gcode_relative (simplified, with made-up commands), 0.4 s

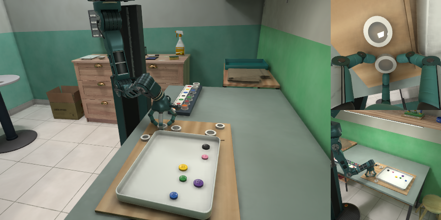R 279 294 16, 0 0 -100, 62 -79 0, 54, tips 0 -35 140, 31 18 141, -31 18 140. Base. Camera 1164 508 509, -89 -20 -41, -20 98 -4

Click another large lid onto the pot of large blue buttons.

G91 G1 X0.0 Y0.0 Z0.0 A0.0 B0.0 C0.0 S40.9
M100 (thumb) 0.0 5.0 -2.0
M100 (index) -4.9 -2.9 -1.9
M100 (middle) 4.9 -2.9 -1.9
